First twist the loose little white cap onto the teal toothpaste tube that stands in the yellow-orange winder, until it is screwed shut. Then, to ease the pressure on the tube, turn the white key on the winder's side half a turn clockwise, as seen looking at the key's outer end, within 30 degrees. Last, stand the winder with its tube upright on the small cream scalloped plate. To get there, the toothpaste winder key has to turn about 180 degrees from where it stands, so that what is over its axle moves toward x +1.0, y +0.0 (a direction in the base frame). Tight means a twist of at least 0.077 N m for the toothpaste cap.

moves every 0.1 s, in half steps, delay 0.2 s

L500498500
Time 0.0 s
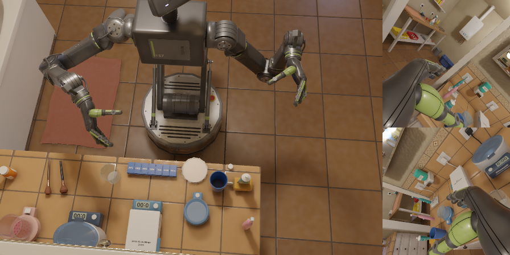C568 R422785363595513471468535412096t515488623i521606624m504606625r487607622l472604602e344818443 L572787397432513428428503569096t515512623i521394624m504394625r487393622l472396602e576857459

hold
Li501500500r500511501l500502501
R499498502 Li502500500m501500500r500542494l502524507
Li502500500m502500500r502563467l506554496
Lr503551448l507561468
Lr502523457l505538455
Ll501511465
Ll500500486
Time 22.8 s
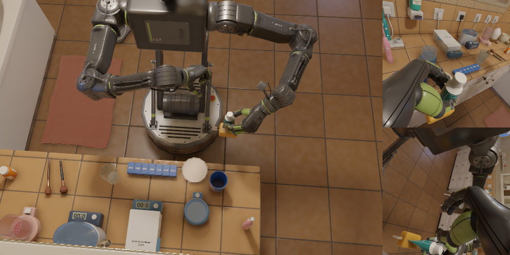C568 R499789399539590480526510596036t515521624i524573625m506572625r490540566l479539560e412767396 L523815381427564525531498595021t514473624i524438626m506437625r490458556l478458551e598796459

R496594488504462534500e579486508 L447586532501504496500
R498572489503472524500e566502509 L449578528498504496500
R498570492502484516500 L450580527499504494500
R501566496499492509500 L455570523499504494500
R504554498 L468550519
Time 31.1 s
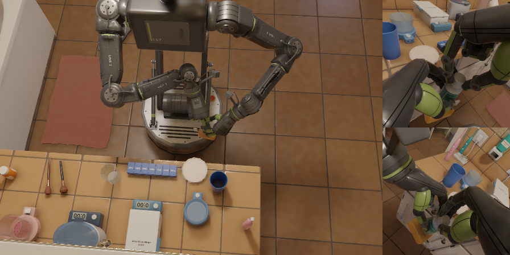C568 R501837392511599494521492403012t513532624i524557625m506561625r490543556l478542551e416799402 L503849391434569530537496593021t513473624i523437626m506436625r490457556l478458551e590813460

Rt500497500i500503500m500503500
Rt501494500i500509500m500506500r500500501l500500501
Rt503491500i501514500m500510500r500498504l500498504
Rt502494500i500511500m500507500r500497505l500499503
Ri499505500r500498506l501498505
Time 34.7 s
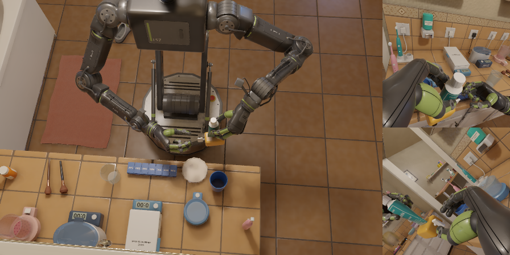C568 R485825366600496506505485401025t515526624i524567626m506567625r490540566l478539560e380829436 L510802370424565501509509599021t515474624i523438625m505438625r490457556l478458551e595799449

hold
R510504500503498499500
R522508496504496501500t500505500i500494500m500495500
R529506496504496501500
R530500499t500505500i500494500m500494500
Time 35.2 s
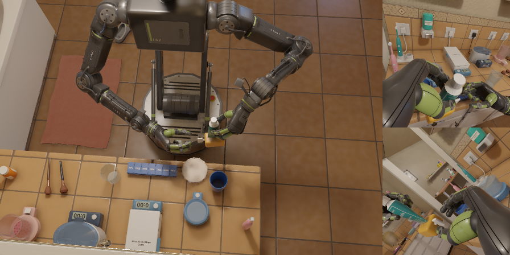C568 R487826365600495506506487401025t515526624i524567626m506567625r490540566l478539560e381828434 L510802370424565501509509599021t513474624i523438625m505437625r490457556l478458551e595799449

R527498504t500504500i500493500m500494500
R523498506t500504500i500494500m500494500
R512498503t500504500i500493499m500494499 Lt504470489
Rt500504500i500494499
Rt500504500i500499500m500501500
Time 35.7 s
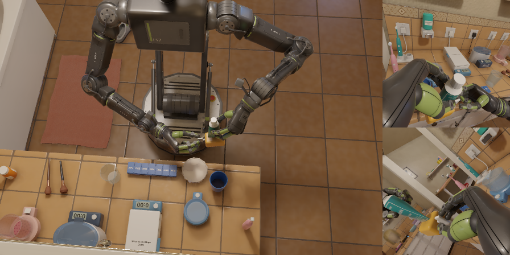C568 R494827365600496508507488401008t515534624i524557626m507558626r490540566l478539560e387830432 L510802370424565501509509599021t513474624i523438625m505437625r490457556l478458551e595799449

Rm500502500
Rt501506498i499496499m499496499r500500499l501500499
Rt501512495i498490496m499492497r500500497l501500497
Rt502518492i497487494m499489495
Rt502518493i497489495m500491496r500500497l501500497
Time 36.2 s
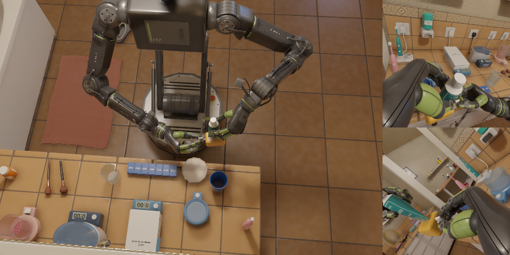C568 R494827365600496508507488401002t515538624i524555626m506556625r490540566l479539559e387830432 L510802370424565501509509599021t514474624i523438625m505437625r490457556l478458551e595799449

Rr500500497l501500497
Rt502518493r500500497
R499498502502498501500r500500497l500500498
R499498502518498502500r500500497l500500498
R498498503538498504500
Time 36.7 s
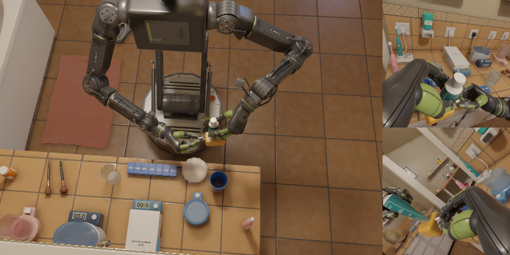C568 R494827365600496508507489401001t515538624i523554625m507554625r490540561l479539555e386829432 L510802370424565501509509599021t514474624i523438625m505438625r490457556l478458551e595799449

R499498504564496505500r500501498l500501498
R501498503585496507500
R501500503592496507500
R499500504591494509500i498490496r499501499l500501499
R498500503585494510500e492398434
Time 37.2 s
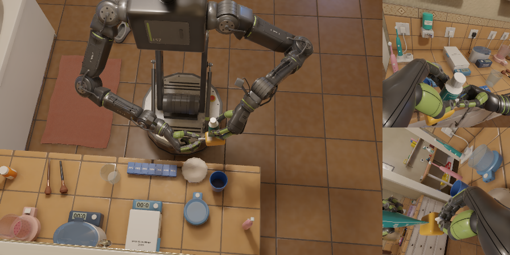C568 R494827365600495507509541409001t515538624i523553625m507554625r490540558l479540552e380816422 L510802370424565501509509599021t514474624i523438625m505438625r490457556l478458551e595799449

R496500499581496509500e506438458
R498500503582496507500r500501499l500501499
R499498504588494506500
R499498504592494507500
R499498504596494508500
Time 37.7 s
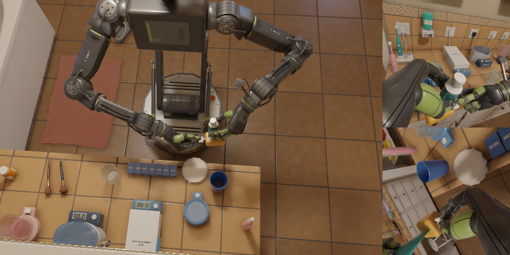C568 R494827365600496507506594467001t515538624i523553625m507554625r490542556l478541551e382801410 L510802370424565501509509599021t514474624i523438625m505438625r490457556l478458551e595799449

R499498504596494508500
R499498504596494508500
R498498506596494508500
R498498506596494508500
R499498504589496507500
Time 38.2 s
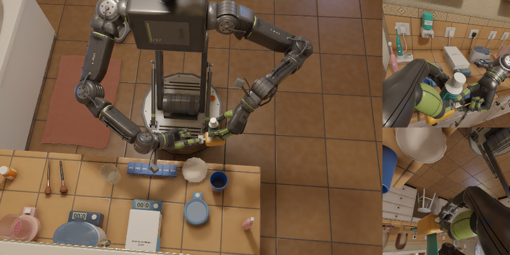C568 R494827365600496507500584554001t515538624i523553625m507554625r490542556l478542551e398800404 L510802370424565501509509599021t514474624i523438625m505438625r490457556l478458551e595799449

R499498504582496507500
R499498504576496506500
R499498504562498506500
R501500506544498503500
R500498507525500502500m499491495r500501500e584480504
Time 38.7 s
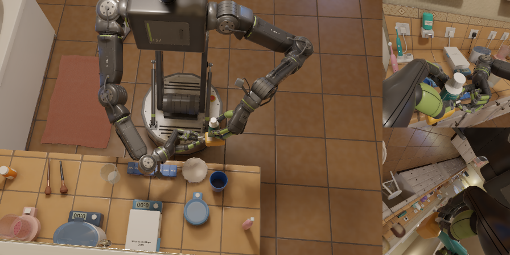C568 R494827365600496508493521598001t515538624i523553625m507554625r490542556l478542551e421800403 L510802369424565501509509599021t514474624i523438625m505437625r490457556l478458551e595799449

R500498507511500502500 Lt505470489
R498498506
hold
hold
hold
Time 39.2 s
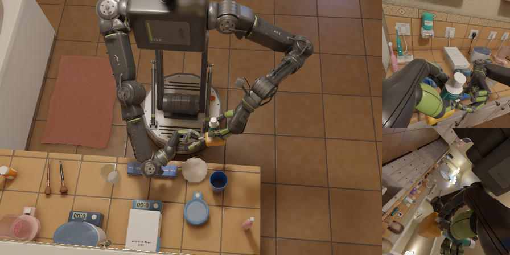C568 R494827365600496507493505600001t515538624i523553625m507554625r490543556l478542551e432797404 L510802370424565501509509599021t515474624i523438625m505438625r490457556l478458551e595798449

R498496506t502514495i499493497m499493497e493506500
Rt501505499i500498499m499498499
Rt500499500i500501500m500501500
Rt500497500i500503500m500503500
Rt500495500i500505500m501505500
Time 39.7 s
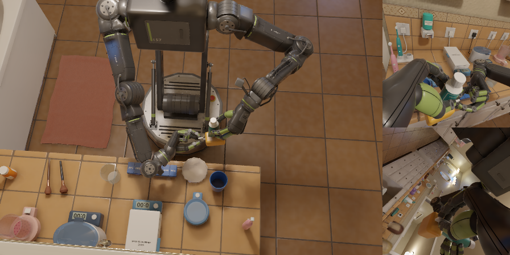C568 R494827366600496507493505600002t515537624i524554625m507555625r490543556l478542551e431798404 L510802370424565501509509599021t515474624i523438625m505438625r490457556l478458551e595798449

Rt500488500i500513500m500512500r500499502l500498504
Rt500490500i500511500r500498506l500499503
Rt500495500r500499505l501498506
Rm499502500r500499503l501499503
Rr500500502l500500502
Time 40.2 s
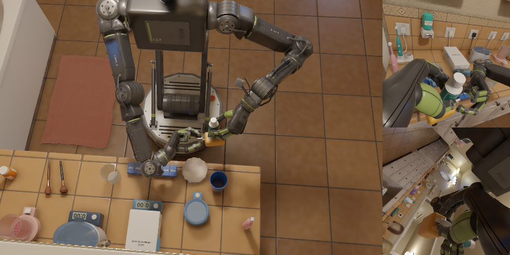C568 R494827366600496507493505600025t515526624i524566625m507566625r490541560l478540554e431798404 L510802369424565501509509599021t515474624i523438625m505438625r490457556l478458551e595798449

R495498504t500495500i500506500m499506500r500500502l500500502
R482498505t500493500i500507500m500507500r500500502l501499502e471510497
R466498504r500500502l501499503e445520499
R443500502496500499500r500500502e428520499 Lt503470489
R431498499489500502500 L494496501
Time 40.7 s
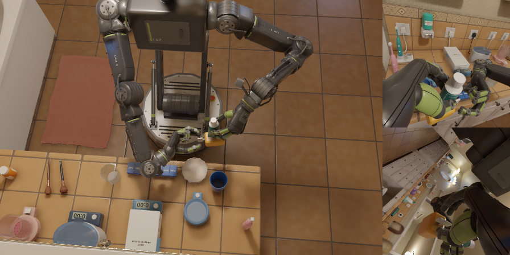C568 R492827366600496508493505600037t515521624i524573625m506573625r490541564l479539558e424800403 L510802370424565501509509599021t515474624i523438625m505438625r490457556l478458551e595799449

R433496498472500510500r500499501 L490496490502494501500
R443492498454500515500e398482501 L481500478504484501500
R448490498442496518500 L467502460506474502500
R450492500439494519500 L454506447507466504500
R451492498438490521500 L448520438508462506500
